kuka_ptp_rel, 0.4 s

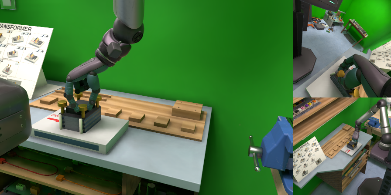R joints 42 50 35 107 5 52 -128, 407 -1 107, 0 0 -100, -38 92 0, 15, tips 11 31 124, 23 61 125, 5 62 126, -10 43 56, -22 42 51. Torso joints 827. Base. Camera -103 -341 361, 89 29 -34, 33 -94 6

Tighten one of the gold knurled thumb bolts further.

PTP_REL {A1 0.06, A2 -0.09, A3 0.00, A4 0.16, A5 0.22, A6 -0.37, A7 0.55}
GRIP(0.0)
SET_thumb({thumb_x 1.2, thumb_y 0.1, thumb_z 0.0})
